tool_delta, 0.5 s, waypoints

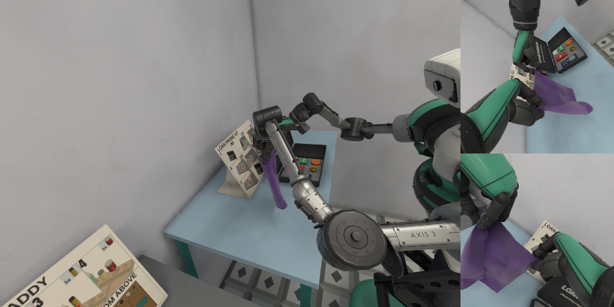R 126 382 785, -23 97 1, -91 -22 36, 0, tips 15 39 125, 24 50 125, 6 50 127, -9 40 58, -21 40 52. L 74 362 657, -18 98 9, -20 6 -98, 0, tips 14 -35 125, 24 -51 126, 6 -50 127, -10 -43 56, -22 -42 51. Base. Camera 669, -6 44 90, 99 15 0

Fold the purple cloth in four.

R497503477502490489500t501517494i498494497m499492496r500501500l500501499 L499500500t502485495i498506497m499508495r500500500l501501501 B500500500
